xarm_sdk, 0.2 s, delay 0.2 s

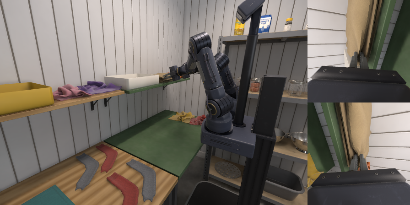R 531 -190 469, 94 0 -34, 34 0 94, 7. L 530 3 469, 94 0 -34, -34 0 -94, 7. Base. Camera -89 1035 585, 56 -79 -27, -82 -58 1
right.set_servo_cartesian([531.3, -189.8, 469.3, 109.9, 0.0, 90.2])
right.set_gripper_position(53)
left.set_servo_cartesian([530.4, 3.2, 468.5, -110.0, -0.1, -89.9])
left.set_gripper_position(57)
base.move(0.0, 0.0, 0.0)

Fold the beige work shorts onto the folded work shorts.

right.set_servo_cartesian([532.7, -190.4, 479.4, 110.0, -0.2, 89.7])
right.set_gripper_position(244)
left.set_servo_cartesian([531.8, 3.1, 477.8, -110.6, 0.0, -89.9])
left.set_gripper_position(246)
